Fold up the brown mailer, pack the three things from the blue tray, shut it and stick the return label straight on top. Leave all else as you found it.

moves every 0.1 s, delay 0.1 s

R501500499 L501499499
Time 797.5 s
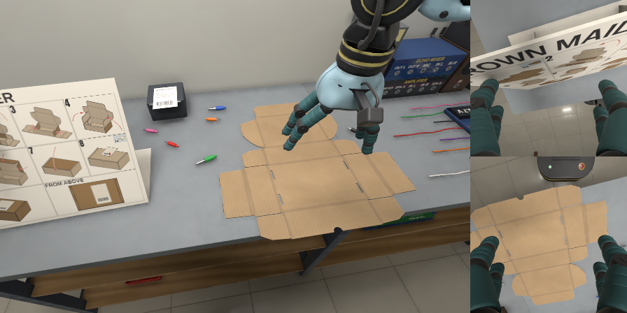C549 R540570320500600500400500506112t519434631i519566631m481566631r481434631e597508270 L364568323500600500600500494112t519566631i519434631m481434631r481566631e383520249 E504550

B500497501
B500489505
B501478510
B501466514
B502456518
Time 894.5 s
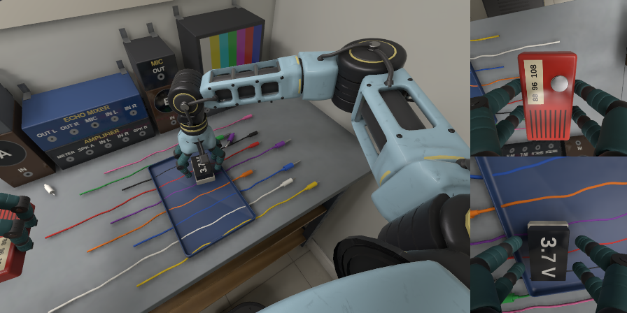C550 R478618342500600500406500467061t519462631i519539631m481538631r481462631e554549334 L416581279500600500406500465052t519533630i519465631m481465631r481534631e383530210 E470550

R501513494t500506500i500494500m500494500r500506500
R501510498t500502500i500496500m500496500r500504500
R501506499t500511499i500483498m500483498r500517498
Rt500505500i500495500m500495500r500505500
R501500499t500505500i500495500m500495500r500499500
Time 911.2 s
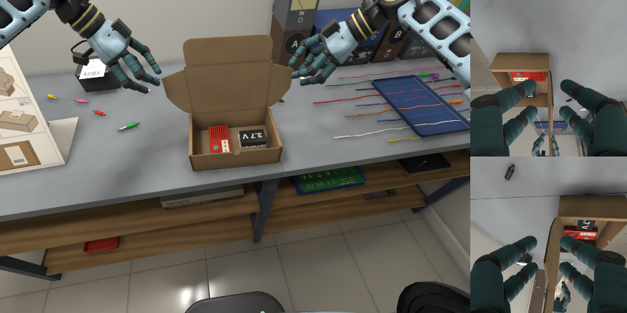C553 R538584377436576510502515401022t519481631i519519631m481519631r481480631e599554300 L453580367549587507487499599023t519519631i519480631m481480631r481520631e409543289 E493553

R480523491493519500500t500503500i500497500m500497500r500503500e507503495 L528506498488481498500t500495498i500507498m500508498r500492498
R488510484489535501500t500504499i500495499m500495499r500505499 L517502490478463497500t500496500i500504500m500504500r500496500
R493501479485547504500t500503501i500498501m500498501r500503501 L510499483471449496500r500496501
R492498478484551507500t500501500i500498500m500498500r500503500 L509499482468444496500t500500501i500500501m500499501r500501501
R489499480485551511500t500505499i500493498m500493498r500508498 L512499485467442495500t500498499i500502499m500504499r500497499
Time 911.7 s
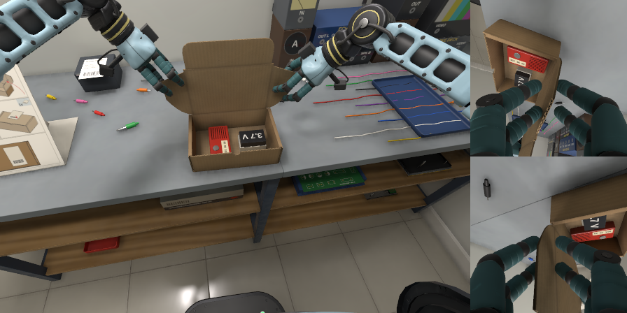C553 R531592373442578526459500409016t519483631i519515630m481515631r481485631e606553294 L463582365550587506446525580016t519516631i519484630m481484631r481515631e409542289 E493553

R487499483487548513500t500509496i500488495m500487495r500512495 L513500489468445496500t500494497i500508497m500511496r500492496e500491499
R489500488491533511500t500510496m500488495r500511495e505507494 L511500493478462497500t500490496i500512495m500515494r500488495e502492500
R493499494t500511496i500491496m500489496r500509496e499522499 L505500496489481498500
Ri500495498r500505498e496531501 Lt500491497i500507497r500493497
Rt500507498m500489496e494533501 Li500504499m500510497r500496499
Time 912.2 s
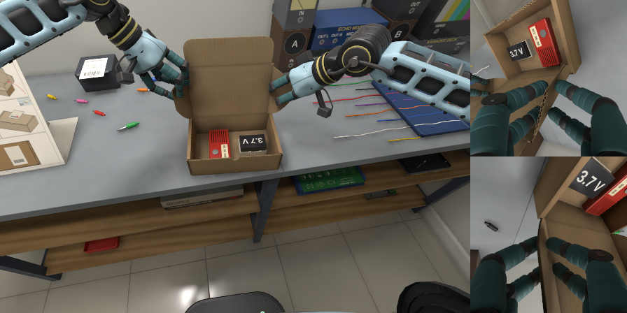C553 R527592368450575543421480442000t519488629i519504626m481512630r481496627e609558291 L468582361550587507415547523003t519513630i519494627m481489629r481505627e408540288 E493553

R500499499500501500500t500505499i500499500m500490496r500502500e491536501 Lt500493498
Rt500503499m500492497r500501500e488538501
Rt500503500i500501501m500494498r500499501e485541500 Lt500494498i500503499m500509497r500498499
Rt500501500i500503502m500496499r500497501e480543500 L500500498t500495498i500502499m500507497r500499499
Rt500501500i500504502m500497499r500496501e474545500 Lt500497499i500500501m500505498r500501500
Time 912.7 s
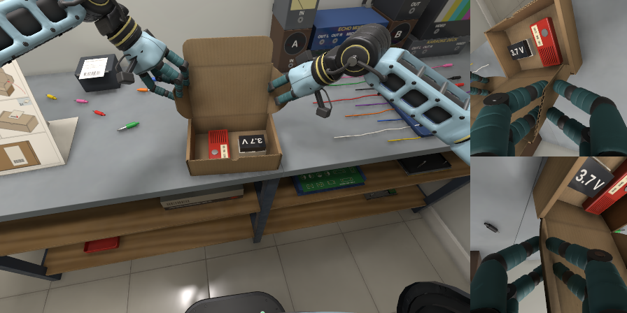C553 R527591368450575543420480443001t519488630i519504627m481512630r481495628e605571291 L467582361550586507415547523002t519512630i519494627m481489630r481505627e408540288 E493553

Rt499500500i500506502m500498499r500496501e468546500 Li500499501m500504499r500502501
Ri500506502m500499499r500496501e462545500 Lt500498500i500499501m500503499r500502501
Rt500499500m500499499r500496501e456542500 Li500499500r500502501
Rt501501500i500502501m500498499r500498501e450538499 Lt500497500m500504499r500501501
Rt501503499i500498499m500495498r500501500e445534499 Lt500498500i500498501m500503499r500501501
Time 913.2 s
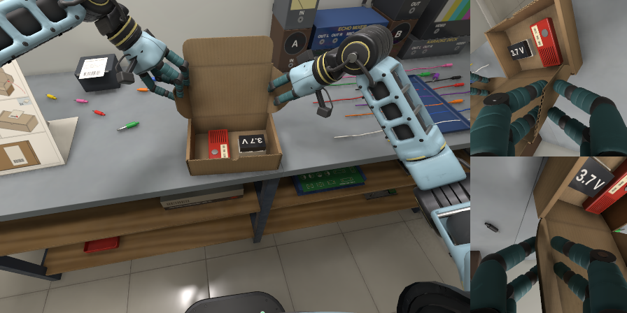C553 R528591368450575543420480443011t518484631i519511630m481514631r481490629e587594290 L468582361550586507415547523004t519513630i519493628m481488630r481507628e408539288 E493553

Rt500507498i500494498m500492497r500506498e441528499 Li500497502m500502500r500502502
R497500498500504501500t500508497i500492497m500489496r500508497e445522497 L501500499497496500500t500497499i500499501m500504499r500500501
R491500496498517507500t500508497i500492496m500487495r500509496e462519491 L508500499488480499500t500494498i500505498m500509497r500495498
R486500493497527512500i500494497e475518484 L513500498482468498500t500492497i500509496m500513495r500491496
R487501493501523511500t500507498i500495498m500486495r500505498 L513500495488472498500m500513494
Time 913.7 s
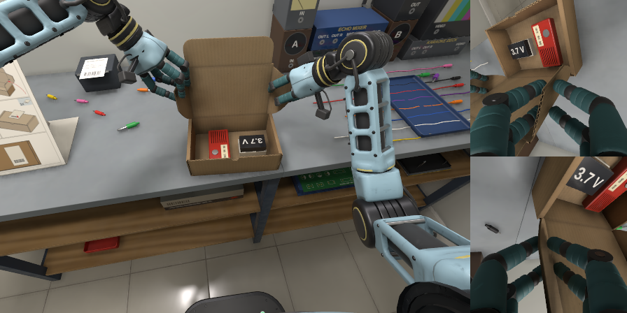C553 R527592367452573548416475453000t518488630i519504627m481512630r481496627e568605287 L469582361550587506413549507003t518512630i519492629m481488630r481506629e410539288 E493553

R492503492507512507500 L507502491500485499500t500491497i500508497m500512495r500493497
R495508488517503504500m500489495 L504507482515496501500
R498513484526500504500i500494498r500506498 L504513474526500503500i500508496
R498519481534499504500 L504519469533500504500t500493497i500509495
R499524482536499504500t500504499i500492496m500489495r500506497 L505525469535501504500
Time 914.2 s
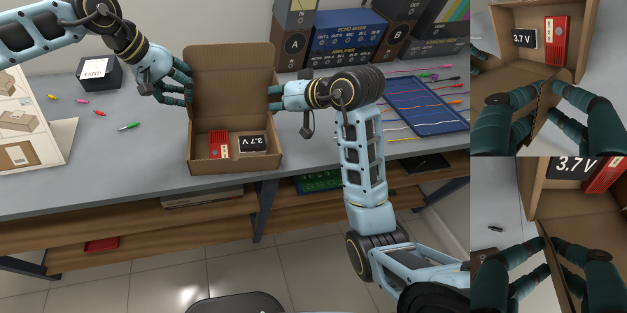C553 R525594364453555569412474460000t518490629i519506628m481510630r481496627e570616268 L471585356546584528413548497001t518509630i519492629m481490630r481505627e397536279 E493553

R498525486535499504500t500505498i500494497r500505498 L505527473533501503500
R498525490531500504500 L507527477529503502500m500513494r500496499e479519481
R499521492525500503500 L507522481524503501500t500496499i500506498m500508497r500498500e480540485
R499515495516500502500 L505515489515502501500t500499500i500501500m500501500r500499500e488536492
Ri500492496 Lt500502500i500498500m500498500r500502500e494521496
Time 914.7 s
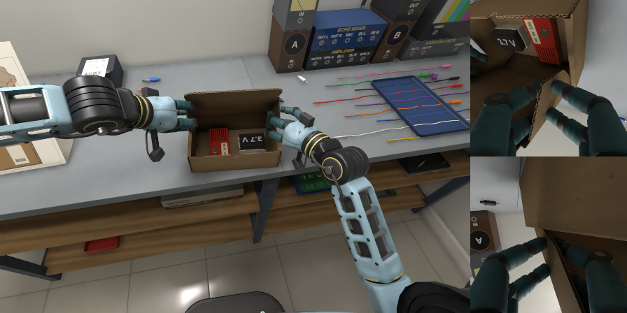C553 R526601358451515586413491452000t518491629i519508629m481510630r481496627e576618242 L473594346543565563410540519002t518510630i519492629m481490630r481504627e387545270 E493553

L503502500t500504500i500496500m500496500r500504501
Ri500491496 Lt500505500i500496500m500495500r500505501
Li500496500m500496500
Lm500497500
Lm500498500r500502500
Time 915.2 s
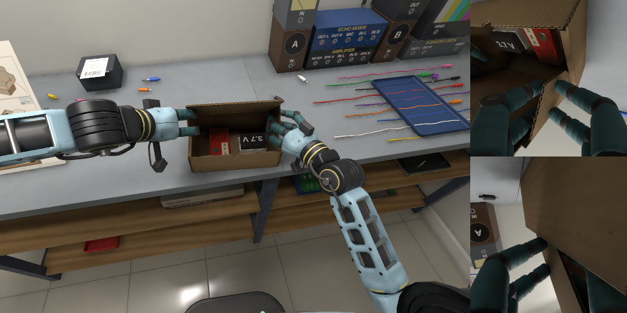C553 R526602358451511587413492452000t518492629i519508629m481510630r481495627e576618241 L473595345543563565410539521012t518515630i519487630m481485631r481509627e386547270 E493553

Rr500506498
Lm500498500
Ri500490495 L502497497t500509500i500490501m500489500r500511502
Rm500490496 L502489490t500521500i500478501m500475499r500524503e495502494
L503482483i500479501m500472498r500524503e493504491
L503478478i500484501m500475498r500518502e493506490
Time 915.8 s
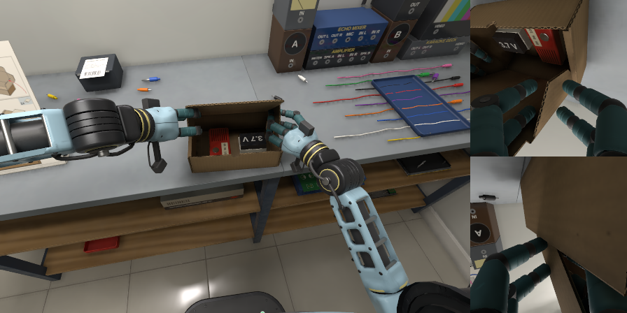C553 R526602358451511587413492452000t518492629i519508629m481510630r481495627e576618241 L474593343543563565410539521037t518528631i519475631m481471631r481523630e386547269 E493553

L496477479499502501500t500504500i500493500m500485498r500508501e491500485
L479473485496508505500m500494499r500504500e486491475
L465468491494516509500m500505502
L464460497493523512500m500509502
L473454502493529515500m500511502r500501500
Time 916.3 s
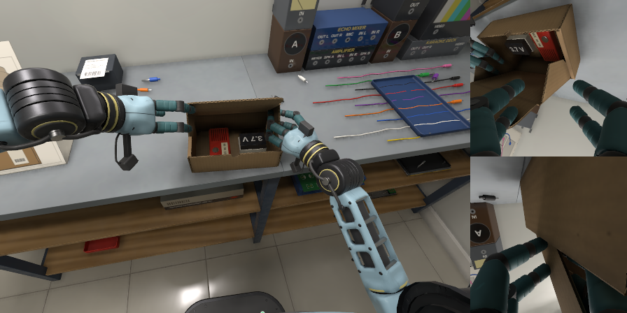C553 R526602358451511587413492452000t518492629i519508629m481510630r481495627e576618241 L464580336545571554411532533055t518536631i519464631m481456630r481536631e380544259 E493553

Rt501503499 L489448507493534518500m500510501
L505449511494536521500m500505500
L521455515496536523500m500502500
Rt500503499 L533468518499533524500
L545483520502529525500
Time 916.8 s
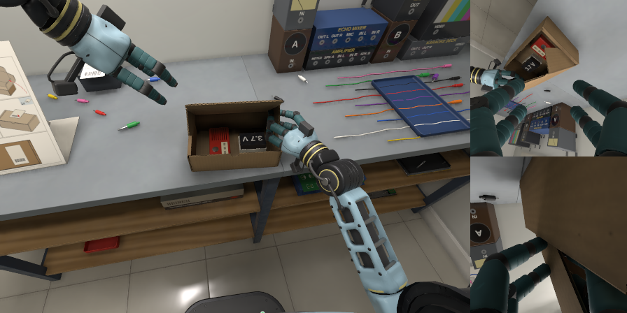C553 R526602358452511587412492452000t519492629i519508629m481510630r481495627e576618241 L464561340543586527430513570055t518536631i519464631m481464631r481536631e388535269 E493553

L553495522506525526500
L559503523508523526500
L561507523509522526500
L560510522510521525500
R498502500 L557512518510519523500
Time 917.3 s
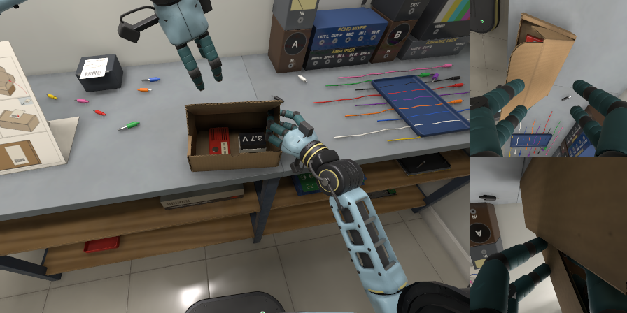C553 R526602358452511587412492452000t518492629i519508629m481510630r481495627e575618240 L487561350515596522462485591055t518536631i519464631m481464631r481536631e418525289 E493553

L551516510509517520500
Ri500489494 L540516503507514516500
L523511499
L509505499503503504500
hold
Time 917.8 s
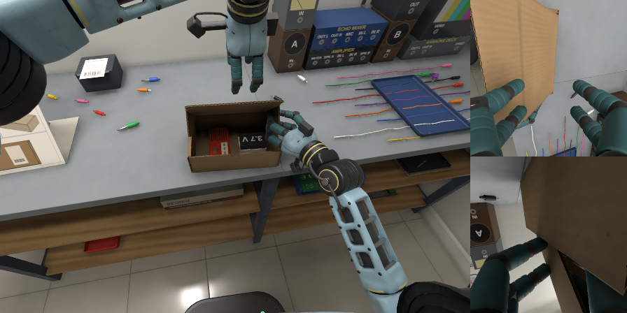C553 R525602358451511587413492452000t518492629i519508629m481510630r481496627e575618241 L504566354496595530488470595055t518536631i519464631m481464631r481536631e444524293 E493553

hold
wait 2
L500500500
L500500501
hold
hold
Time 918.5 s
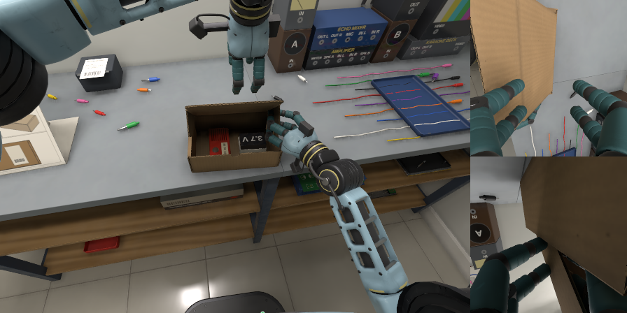C553 R526602358451511587413492452000t518492629i519508629m481510630r481496627e575618241 L504566354496595531488469594055t518536631i519464631m481464631r481536631e445524293 E493553

Ri501489494r501506497
Ri501489494r501506497
Ri501489494r501506497
Rt500507497i501483490m501483492r501512494 L500502496500501500500
Rt500514493i501473481m501473483r501522486 L500506487500503500500
Rt500517491i501470478m501470480r501525483 L500511480499504500500
Rt500516491m501470480 L501513479498503500500e488498499
Rm501470480 L501516482497501500500
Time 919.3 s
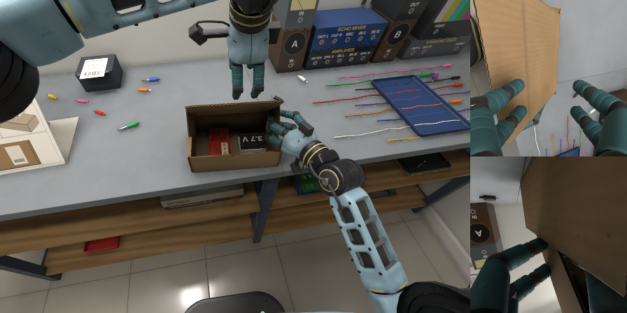C553 R526602358451511587413492452000t518493628i519507629m481509630r481497626e575618240 L505569349497595531491469595055t518536631i519464631m481464631r481536631e441524293 E493553

Rt500515492i501470478 L501519485494500500500m500499500
Ri501470477m501470480r501524484 L501523489492500499500i500498500
Ri501470477m501470480 L500527493489500499500i500496501m500496501
L500530499486500499500i500494501m500494501
L499530504483500499500m500493501
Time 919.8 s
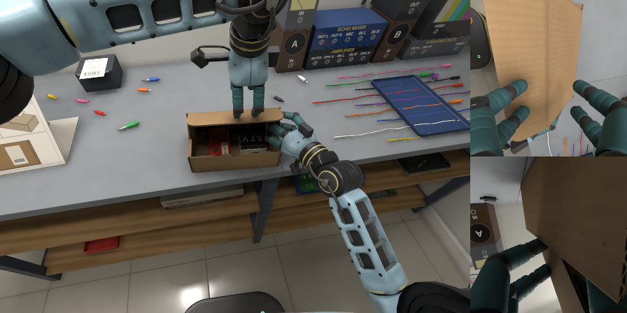C553 R526603358451511587413492452000t518493628i519507629m481509630r481497626e575618240 L505578344498598520491480598052t518536631i519468630m481468630r481536631e441528294 E493553

L499528506485500499500i500493501m500493501
L499524508493500499500i500494501m500493501
L499519508501500500500
Rt500514493i501471479m501472482r501522487 L499512505504500500500
R497499497t500508496i500482489m500483491r500513493 L499505501m500499500
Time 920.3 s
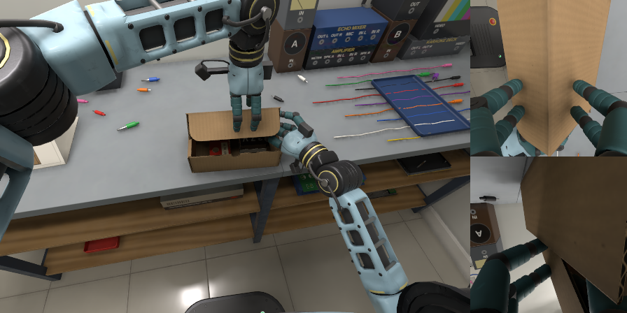C553 R525603358451510587413492452000t518493628i519507629m481509629r481497626e575618240 L505588347499600506491494599059t518536631i519461631m481460631r481536631e445535296 E493553

R498499491498501499500t500501500i500497499m500497499r500502499 L499498498501500500500m500501500
R499498487498502499500t500499500i500502500m500502500r500499500 L499495496499500500500i500502500m500502500
R501496489499500498500t500497500i500504500m500504500r500497500 L499492494496500499500i500503500m500503500
R503495491500494498500t500495500i500507500m500506500r500494501 L499493495495500499500i500505500m500505500
R503495489501484500500t500492501i500509501m500507500r500490502e553483511 L500495497i500505500m500506500
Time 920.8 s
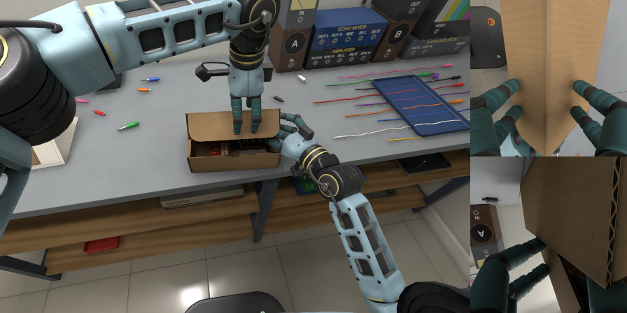C553 R526602354452512587412493453004t518490629i519510629m481512630r481493627e576617237 L505587345500600504491496600060t518536631i519459631m481459631r481536631e445534296 E493553

R502496485501475502500i500508501m500506501r500490503e582464520 L500499499498500500500i500506499m500506499
R503497480500470504500t501495501i500505501r500492503e588451524 L500500500m500506499
R504497477499470504500t501497501i500503501e564458518 Li500504499
R508496479499474503500e533475511 Li500503500m500503500
R518496493498482498500t500499501r500498501e517485511
